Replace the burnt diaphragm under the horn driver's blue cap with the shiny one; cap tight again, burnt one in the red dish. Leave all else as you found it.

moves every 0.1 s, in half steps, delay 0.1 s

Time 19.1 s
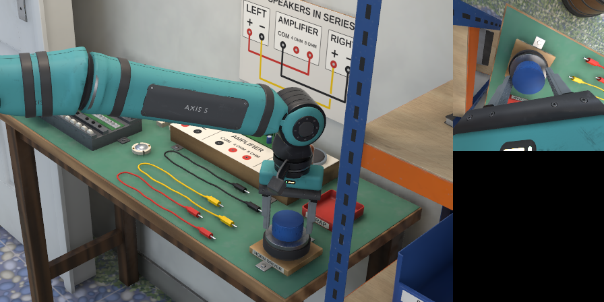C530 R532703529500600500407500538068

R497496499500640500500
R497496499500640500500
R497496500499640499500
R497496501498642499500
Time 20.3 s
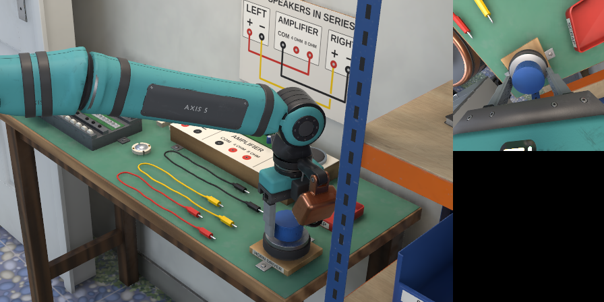C530 R532703529500600500596500527068

R498498499500640500500
R498498500500640500500
R498496500500630500500
R498496501500614500500
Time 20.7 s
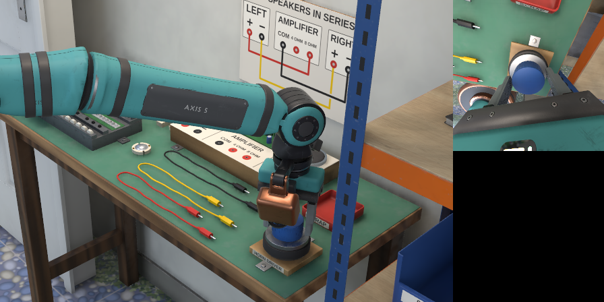C530 R532703529500600500590500457068

R497496499500588500500
R497498500500564500460
R497498500500536500460
R497498500500516500460
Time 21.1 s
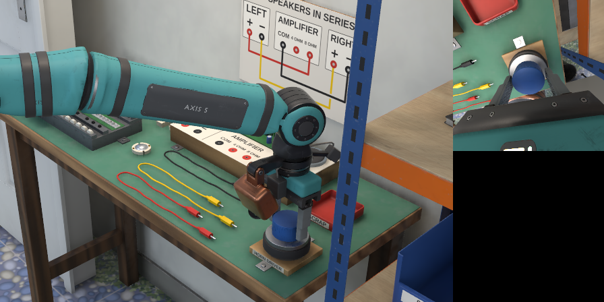C530 R532703529500600500556500417057

R497498501500504500490
R497498501500500500490
R497498501500500500490
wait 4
R497498501500478500500
R497496501500450500500
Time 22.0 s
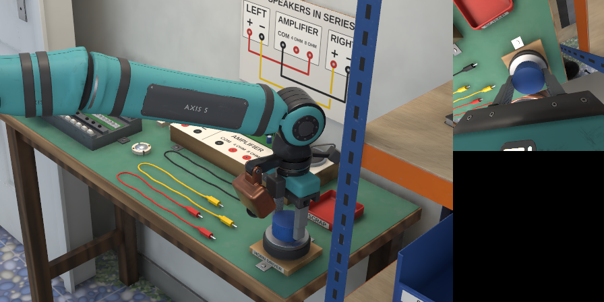C530 R532703529500600500556500417056

R497496501500414500500
R497496500500386500500
R497496500500370500500
R497496499500364500500
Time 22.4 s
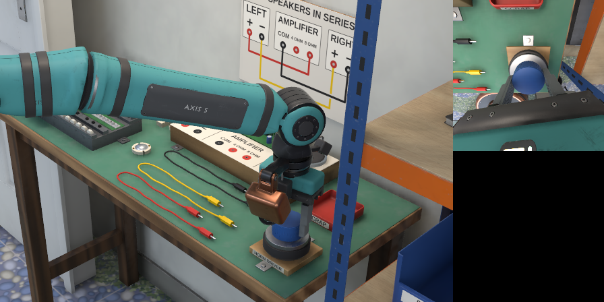C530 R532703529500600500593500462056

R497496499500362500500
R498496500500362500500
R498496500500360500500
R498496500500360500500
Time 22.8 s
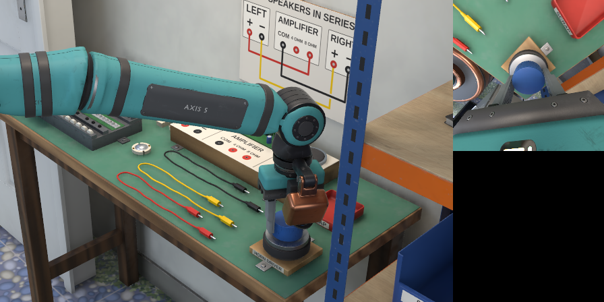C530 R532703529500600500595500532056

R498496499500360500500
R497496500500362500500
R497498500500362500500
R497498499500362500500
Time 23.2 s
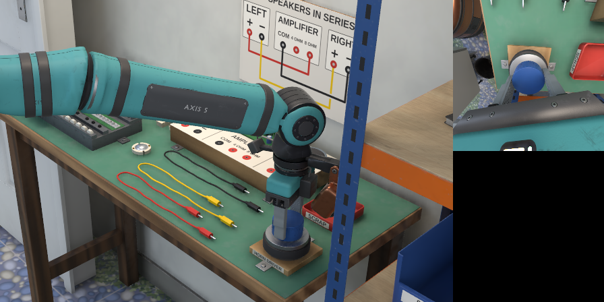C530 R532702529500600500532500595056

R498498501500360500500
R498498500500360500500
R498498500500360500500
R498498499500362500500
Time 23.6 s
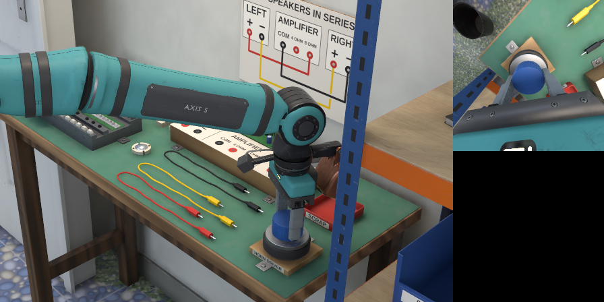C530 R532702529500600500452500588056

R497498501500362500500
R497498500500360500500
R497498500500360500500
R497498499500360500500
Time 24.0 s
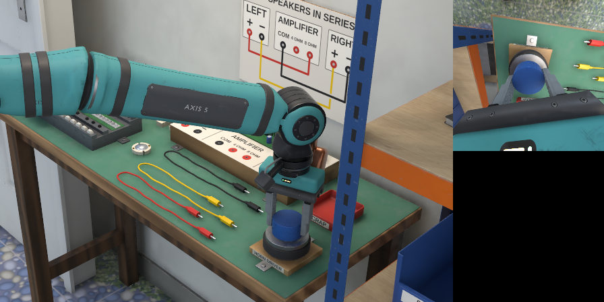C530 R532702529500600500406500535056

R498498500500362500500
R498498500500362500500
R498498500500362500500
R498498499500360500500
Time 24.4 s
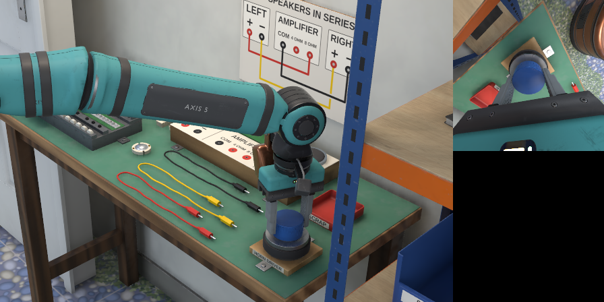C530 R532702529500600500411500455056

R497498501500360500500
R497498500500364500500
R497498499500382500500
R498498501500406500500
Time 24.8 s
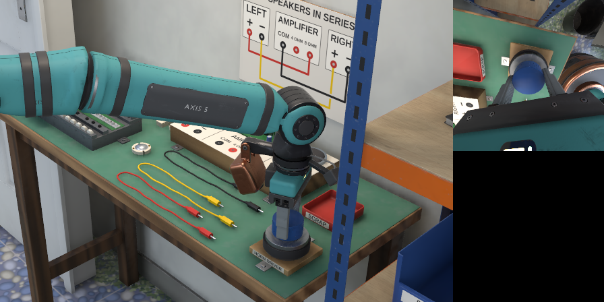C530 R532702529500600500471500404056

R498498500500440500500
hold
hold
hold
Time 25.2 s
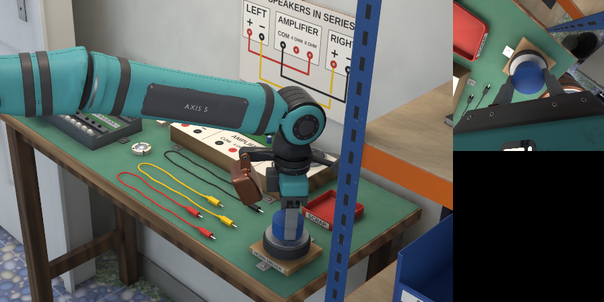C530 R532702529500600500505500400056

hold
R498498500500506500512
R498498500500516500500
R498498500500542500500
R496496500500568500500
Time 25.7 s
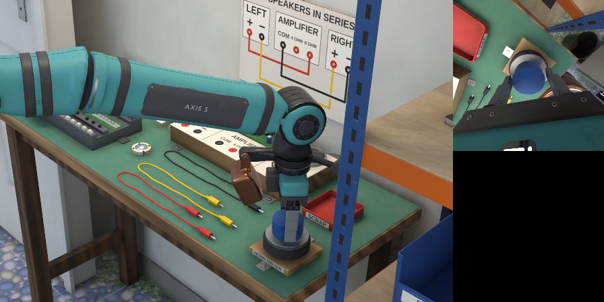C530 R532702529500600500502500400068

R496496500500596500500
R498496500500614500500
R498496501502626499500
R497498499502630499500
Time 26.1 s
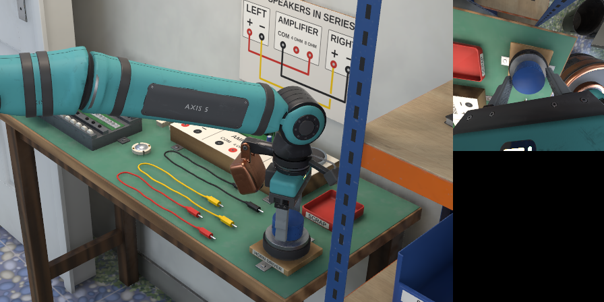C530 R532702529500600500454499411068

R497498500500632500500
R497498500500630500500
R498496499500630500500
R498496499501630498500
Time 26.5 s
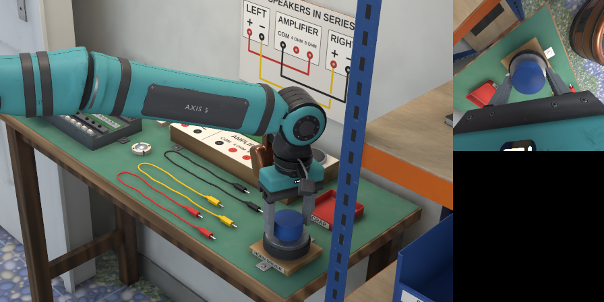C530 R532702529499600500403500477068

R496496499500632498500
R498498500500632500500
R498496500500632500500
R497496499500630500500
